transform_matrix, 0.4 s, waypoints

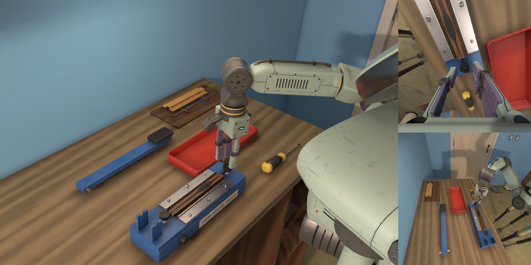R 580 5 116, 0 0 -100, 100 -5 0, 33. Base. Camera -90 548 793, 68 -45 -57, -53 -85 4
matrix: 0.048 0.999 0.000 0.580 0.999 -0.048 -0.003 0.005 -0.003 0.000 -1.000 0.116; gripper: 0.033
base: 0.000 0.000 0.000

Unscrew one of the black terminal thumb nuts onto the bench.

matrix: 0.190 0.982 -0.003 0.581 0.982 -0.190 0.003 0.004 0.002 -0.003 -1.000 0.094
